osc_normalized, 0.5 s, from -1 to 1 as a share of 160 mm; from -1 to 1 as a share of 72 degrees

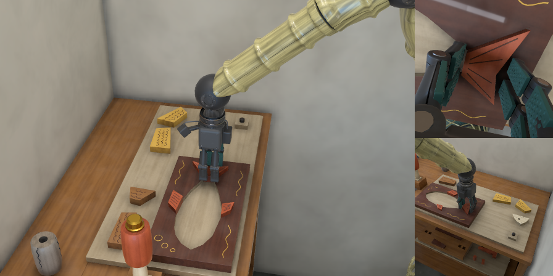R 655 -463 63, 1 -1 -100, -60 -80 0, 54. Base. Camera 1124 466 906, -36 -73 -58, -90 44 0

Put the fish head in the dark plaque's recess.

[-0.079, -0.175, 0.184, 0.006, 0.000, -0.138, -0.30, 0.000, 0.000, 0.000]
